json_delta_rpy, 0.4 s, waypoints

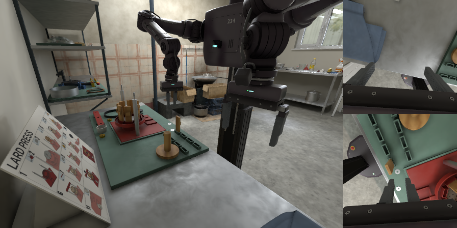R 353 -135 196, 0 -1 -100, 89 -45 0, 24. L 505 330 265, 0 0 -100, 0 -100 0, 110. Base. Camera 882 474 451, -61 -71 -36, -76 66 0

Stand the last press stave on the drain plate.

{"right": {"position": {"x": -24.6, "y": 26.6, "z": -48.0}, "rotation": {"roll": 0.4, "pitch": 0.1, "yaw": 16.9}}, "left": {"position": {"x": 0.0, "y": 0.1, "z": -0.6}, "rotation": {"roll": 0.0, "pitch": -0.1, "yaw": 0.0}}, "base": {"forward": 0.0, "left": 0.1, "turn_left": 0.0}}
